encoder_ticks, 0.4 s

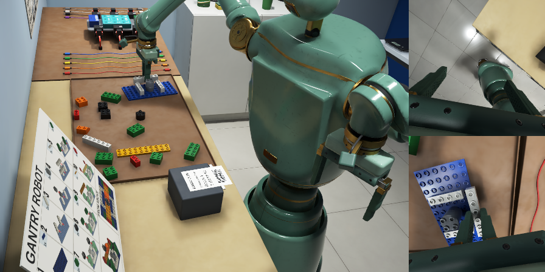R joints 38 121 -64 111 124 -59 17, 272 -584 866, 1 0 -100, -18 -98 0, 15. L joints 153 79 -114 127 162 -134 103, 360 355 1058, 0 0 -100, 9 -100 0, 110. Torso joints 242. Base. Camera 943 635 1563, -52 -64 -57, -81 58 9
2480,3421,1324,3314,3463,1380,2244,15,3786,2950,753,3489,3896,527,3224,110,242,0,0,2048

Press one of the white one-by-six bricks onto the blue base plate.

2472,3416,1320,3332,3434,1406,2270,0,3786,2950,753,3488,3895,527,3224,110,242,0,0,2048
